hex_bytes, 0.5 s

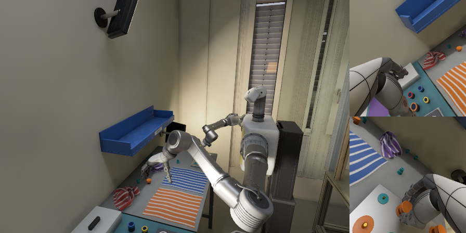R 184 785 1483, -2 100 4, -95 -3 32, 24, tips 15 31 134, 26 71 136, 6 72 137, -11 63 132. L -81 516 783, 0 100 0, 95 0 -32, 104, tips 9 10 133, 25 -112 135, 7 -113 135, -11 -113 131. Base. Camera 831, 0 28 96, 100 1 0

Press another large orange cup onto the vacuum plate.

7FC802810800800800AC67E875580B80C8938057FD87C80680084F800800800800800800800000800800800800800800800800800800800800800800800
